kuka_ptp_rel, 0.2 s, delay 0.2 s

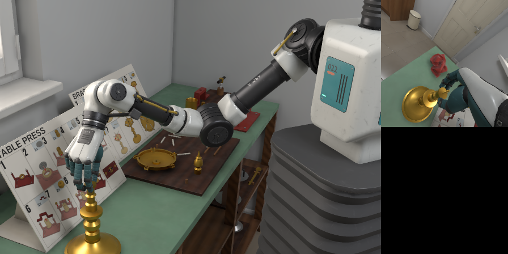R joints 36 17 83 43 -93 -42, 571 -268 213, 0 0 -100, 67 74 0, 23, tips 14 28 124, 25 66 126, 6 66 125, -10 40 63, -21 40 57. Torso joints 443. Base. Camera 817 721 834, -42 -81 -41, -89 44 5

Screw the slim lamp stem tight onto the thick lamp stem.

PTP_REL {A1 -1.88, A2 -6.64, A3 1.72, A4 -20.34, A5 2.09, A6 19.88}
GRIP(7.8)
SET_ring({ring_x 0.0, ring_y 0.1, ring_z -1.5})
SET_little({little_x -0.5, little_y -0.3, little_z -1.6})
